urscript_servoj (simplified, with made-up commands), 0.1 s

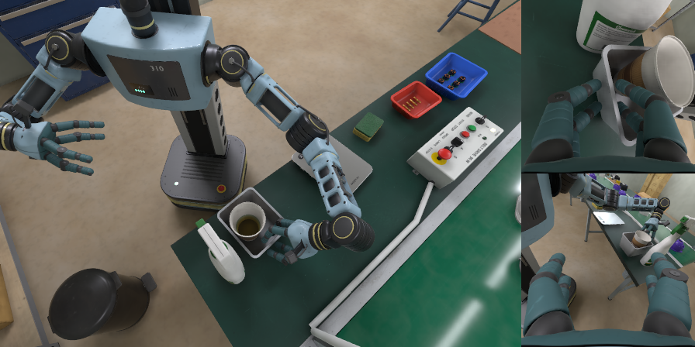R joints 47 41 -22 117 120 -82 35, 370 -53 219, -20 90 -39, 89 33 30, 112, tips 19 -66 131, 19 66 131, -19 66 131, -19 -66 131. L joints 54 56 -26 60 100 -109 46, 506 394 61, 2 -68 -74, -73 -51 45, 18, tips 19 17 131, 19 -17 131, -19 -17 131, -19 17 131. Torso joints 492. Camera 650 366 723, -46 -4 -89, -11 99 2
right: servoj([0.8132, 0.7106, -0.3826, 2.0461, 2.0881, -1.4382, 0.6108])
right: rq_move(0)
right: set_thumb([0.019, -0.066, 0.131])
right: set_index([0.019, 0.066, 0.131])
right: set_middle([-0.019, 0.066, 0.131])
right: set_ring([-0.019, -0.066, 0.131])
left: servoj([0.9397, 0.9812, -0.4513, 1.0487, 1.7514, -1.9059, 0.7943])
left: rq_move(215)
left: set_thumb([0.019, 0.017, 0.131])
left: set_index([0.019, -0.017, 0.131])
left: set_middle([-0.019, -0.017, 0.131])
left: set_ring([-0.019, 0.017, 0.131])
set_torso([0.492])

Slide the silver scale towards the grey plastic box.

left: servoj([0.9533, 0.9806, -0.4517, 1.0451, 1.7502, -1.9159, 0.7997])
left: set_ring([-0.019, 0.018, 0.131])
